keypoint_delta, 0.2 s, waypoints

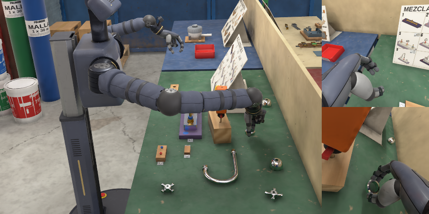R 320 793 1385, 0 100 0, 35 0 94, 32, tips 15 22 124, 24 68 126, 7 69 125, -10 41 57, -22 42 51. L 52 665 2102, 25 87 -43, -86 0 -51, 38, tips 15 -21 124, 23 -74 125, 6 -73 126, -10 -41 66, -21 -39 60. Base. Camera 838, -2 43 90, 100 6 0

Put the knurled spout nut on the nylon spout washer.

R497482502508501514497500487t502521495i498489497m500490497r500501500l500500500 L500500500t501500500i500500500r500500499l501500499 B500500500
